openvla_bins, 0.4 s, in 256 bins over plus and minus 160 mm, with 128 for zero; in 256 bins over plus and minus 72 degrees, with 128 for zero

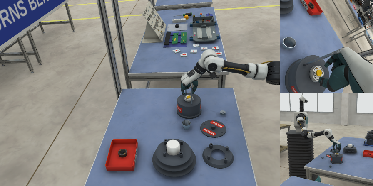R 262 -2 1376, 9 72 69, -98 19 -7, 17, tips 15 25 124, 15 70 126, 6 44 73, -10 40 66, -22 39 60. Base. Camera 923, -12 -82 -56

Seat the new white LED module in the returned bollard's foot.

128 129 129 128 128 128 47 128 128 128 128 128 128 128 128 128 128 128 128 128 128 128 128 128 128
